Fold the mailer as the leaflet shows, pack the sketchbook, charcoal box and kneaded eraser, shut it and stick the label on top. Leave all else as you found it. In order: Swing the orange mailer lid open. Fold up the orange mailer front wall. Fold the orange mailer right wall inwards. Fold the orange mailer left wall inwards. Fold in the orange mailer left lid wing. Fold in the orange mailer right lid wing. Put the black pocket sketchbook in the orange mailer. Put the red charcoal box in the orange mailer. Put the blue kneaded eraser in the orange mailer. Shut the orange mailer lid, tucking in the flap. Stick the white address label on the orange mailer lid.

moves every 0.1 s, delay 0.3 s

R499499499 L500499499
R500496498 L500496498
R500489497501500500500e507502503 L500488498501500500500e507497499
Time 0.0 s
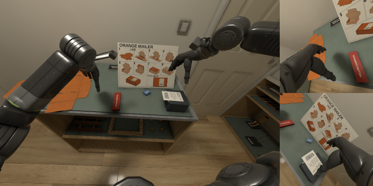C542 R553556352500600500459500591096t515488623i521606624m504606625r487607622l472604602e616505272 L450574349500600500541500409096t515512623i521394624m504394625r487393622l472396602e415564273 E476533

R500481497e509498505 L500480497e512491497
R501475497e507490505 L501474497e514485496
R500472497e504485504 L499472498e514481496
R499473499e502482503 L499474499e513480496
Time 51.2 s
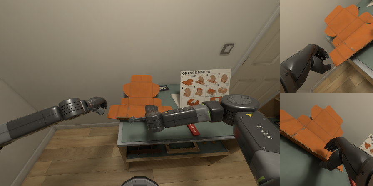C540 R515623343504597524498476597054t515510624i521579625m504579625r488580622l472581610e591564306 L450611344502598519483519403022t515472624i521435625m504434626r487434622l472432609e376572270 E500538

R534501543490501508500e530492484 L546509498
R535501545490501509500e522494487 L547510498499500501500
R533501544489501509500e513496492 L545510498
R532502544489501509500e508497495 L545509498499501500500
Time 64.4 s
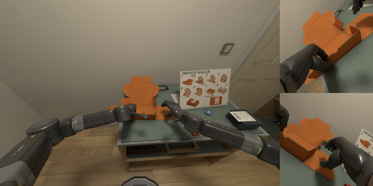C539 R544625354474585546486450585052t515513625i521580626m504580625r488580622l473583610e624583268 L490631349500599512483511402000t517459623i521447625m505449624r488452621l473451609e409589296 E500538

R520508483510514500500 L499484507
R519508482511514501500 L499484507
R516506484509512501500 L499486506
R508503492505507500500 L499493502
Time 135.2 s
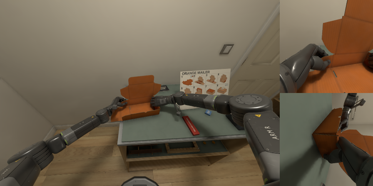C539 R533638385482571568403500475008t513543623i521566624m504565625r487564621l472568609e597562305 L472634383568558545526538411000t519457623i522445626m504449625r488454622l473453608e400603279 E500538

Ri499489497
Ri500491498r500497499
Rt504533480
Ri500491497
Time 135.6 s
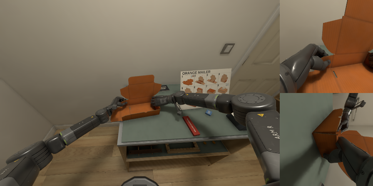C540 R534637384482570569404501473004t515544623i520563623m504563625r488563621l472566609e598561303 L472633382568558545526538411000t519457623i522445626m504449625r488453622l473453608e399603278 E500538

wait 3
Rt503533480
hold
hold
R501503498
R500507498
R500510498503497502500
R501513498504497502500
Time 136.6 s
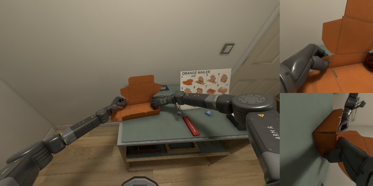C539 R534637384482570569404501473004t515544623i521563623m504563625r488562621l472566609e598561303 L472633382568558545526538411000t519457623i522445626m504449625r488453622l473453608e399603278 E500538

R501514498t505533480
R501515498
R501515498
hold
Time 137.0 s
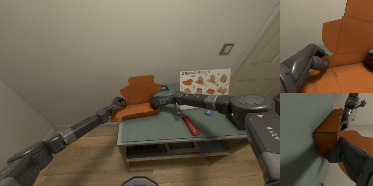C539 R534638385482569570403501474004t514544623i521563623m504562625r488562621l472566609e598562304 L472634383567558545526538411000t519457623i522445626m504449625r488454622l473453608e400603279 E500538

hold
R501513498 L500500500t497486494i498514494m500503498r500502499
R501511498 L499498500t499500500i500501500m500501500r500501500
L499498501t500501500i500499500m500499500r500499500l500499500
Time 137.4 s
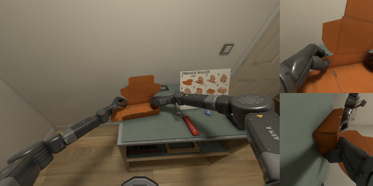C539 R534638385482569570403501475004t514544623i521563623m504562625r488562621l472566609e598562304 L472634383567558545526538411000t519457623i522445626m504449625r488454622l473453608e400603279 E500538

Lt500501500i501499500m500498500r500498500l500498500
Lt499501499i500498499m500498499r500497500l500497500
Lt499502500i500497500m500497500r500497500l500497500
Lt497510500i499492499m500490500r500488500l499487501
